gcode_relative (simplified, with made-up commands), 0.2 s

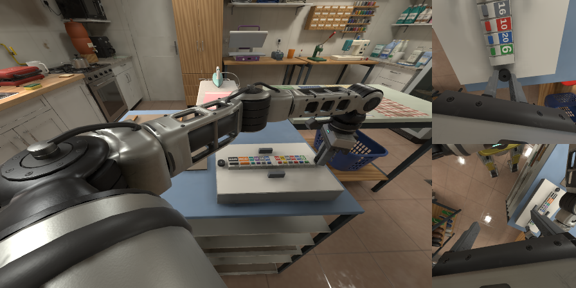R 279 -42 443, 0 0 -100, 0 100 0, 110. L 594 85 79, 0 0 -100, 87 49 0, 23. Base. Head 48 39. Camera 97 64 426, 52 58 -63, 74 -67 0

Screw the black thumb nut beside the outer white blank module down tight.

T2 G91 G1 X0.6 Y-0.4 Z-0.1 A0.0 B0.0 C-0.9 S38.5
